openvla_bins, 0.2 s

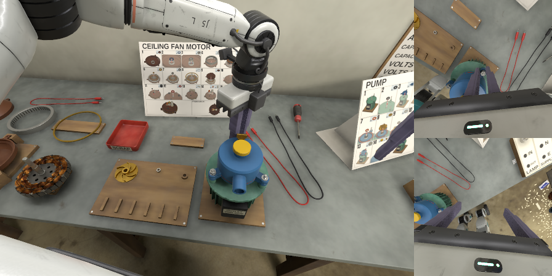R 351 60 285, 0 67 74, 70 53 -48, 128. L 84 -6 513, 0 67 74, 78 -47 42, 18. Base. Head 15 48. Camera 559, 0 -67 -74

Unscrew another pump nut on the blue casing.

128 128 128 128 128 128 255 131 127 129 128 184 191 36 128 128 128 128 128
